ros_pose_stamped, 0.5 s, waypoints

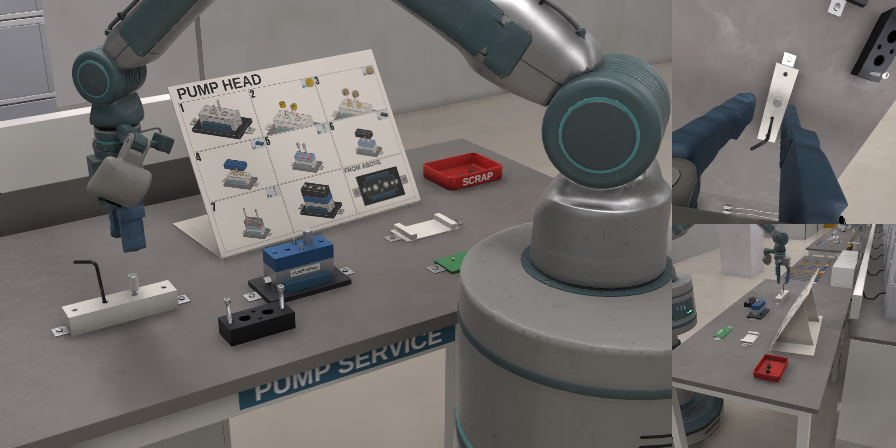R 451 500 119, 0 -1 -100, -98 -20 0, 36. Base. Camera -852 577 675, 88 -26 -39, -29 -95 -3
pose: {position: {x: 0.4511, y: 0.5004, z: 0.1194}, orientation: {x: 0.776, y: -0.631, z: 0.002, w: 0.003}}
gripper: {position: 0.0356}
base: {forward: 0.0000, left: 0.0000, turn_left: 0.000}

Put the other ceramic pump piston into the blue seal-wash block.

pose: {position: {x: 0.4514, y: 0.5098, z: 0.0900}, orientation: {x: 0.776, y: -0.631, z: 0.002, w: 0.000}}
base: {forward: 0.0004, left: 0.0001, turn_left: 0.000}
